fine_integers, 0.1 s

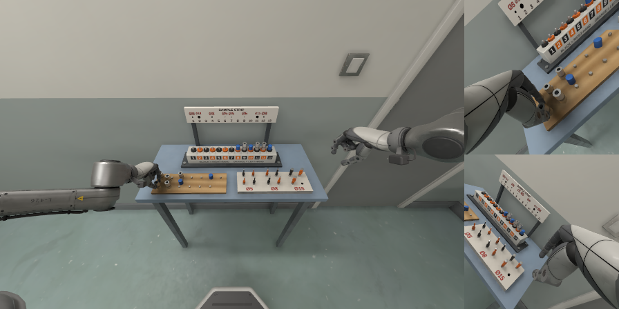R 510 -357 231, 19 7 -98, 92 34 21, 17, tips 15 28 134, 17 73 135, 7 47 80, -11 44 72. L 545 329 33, 3 0 -100, -99 17 -3, 5, tips 16 -36 134, 17 -66 135, 7 -47 78, -11 -44 69. Base. Head 0 43. Camera 137 0 595, 72 0 -69, 0 -100 0
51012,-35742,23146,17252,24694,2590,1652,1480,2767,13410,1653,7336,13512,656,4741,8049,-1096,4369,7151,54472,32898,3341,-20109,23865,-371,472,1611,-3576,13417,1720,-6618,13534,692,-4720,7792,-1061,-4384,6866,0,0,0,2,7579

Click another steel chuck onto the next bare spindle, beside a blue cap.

51007,-35741,23154,17248,24690,2587,1691,1463,2772,13424,1566,7397,13536,648,4740,8043,-1096,4373,7186,54475,32891,4458,-20107,23863,-374,0,1694,-4708,13084,1853,-5504,13191,687,-4716,7558,-1061,-4384,6566,0,5,3,-7,7556
